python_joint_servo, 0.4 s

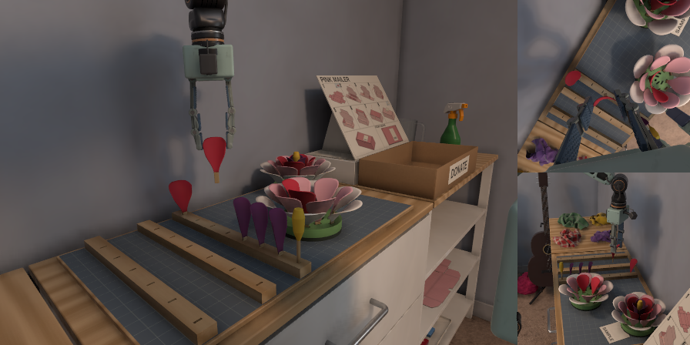R joints -9 48 -26 72 21 64 22, 636 -60 1008, 1 0 -100, -64 -77 0, 49. Torso joints 416. Base. Camera 75 369 1108, 69 -68 -25, -71 -70 -3
arm.servo_j([-0.159, 0.837, -0.450, 1.257, 0.366, 1.121, 0.379])
arm.gripper.move(0.049)
torso.move(0.416)
base.move(0.000, 0.000, 0.000)

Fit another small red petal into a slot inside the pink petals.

arm.servo_j([-0.244, 0.742, -0.629, 1.488, 0.455, 1.056, 0.867])
arm.gripper.move(0.048)
